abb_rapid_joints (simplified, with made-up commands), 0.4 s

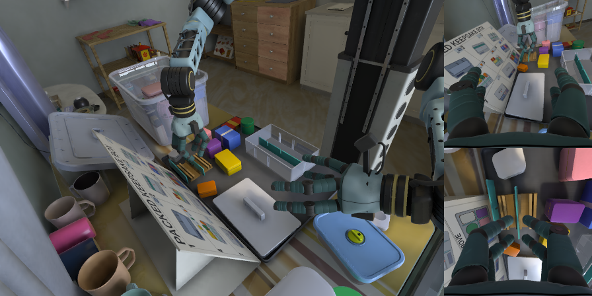R joints 44 36 -72 79 54 -70 -137, 484 -199 75, 6 0 -100, -100 -1 -6, 13, tips 19 -14 131, 19 15 131, -19 14 131, -19 -14 131. L joints -2 -8 25 91 -113 94 157, 431 131 177, 31 -91 -28, -93 -24 -28, 112, tips 19 66 131, 19 -66 131, -19 -66 131, -19 66 131. Torso joints 759. Base. Camera 688 308 513, -40 -66 -63, -79 60 -12
T_ROB_R: MoveAbsJ [44.5,35.8,-72.5,78.8,53.9,-70.2,-137.1], v10, fine, tool0;
T_ROB_R: g_MoveTo 13.0;
T_ROB_R: Set_thumb [18.6,-14.4,130.7];
T_ROB_R: Set_index [18.6,14.8,130.9];
T_ROB_R: Set_middle [-18.6,14.2,130.9];
T_ROB_R: Set_ring [-18.6,-14.3,130.8];
T_ROB_L: MoveAbsJ [-2.1,-8.4,25.0,90.9,-113.2,94.4,157.1], v10, fine, tool0;
T_ROB_L: g_MoveTo 111.7;
T_ROB_L: Set_thumb [18.6,66.1,131.0];
T_ROB_L: Set_index [18.6,-66.2,131.0];
T_ROB_L: Set_middle [-18.6,-66.2,131.0];
T_ROB_L: Set_ring [-18.6,66.1,131.0];
Set_torso [759.2];
Set_base [0.0,0.0,0.0];

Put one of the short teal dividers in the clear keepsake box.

T_ROB_R: MoveAbsJ [48.1,30.5,-71.1,63.8,56.7,-67.2,-147.5], v150, fine, tool0;
T_ROB_R: g_MoveTo 13.1;
T_ROB_R: Set_thumb [18.6,-15.1,130.4];
T_ROB_R: Set_index [18.6,14.4,130.6];
T_ROB_R: Set_middle [-18.6,14.9,130.6];
T_ROB_R: Set_ring [-18.6,-14.1,130.5];
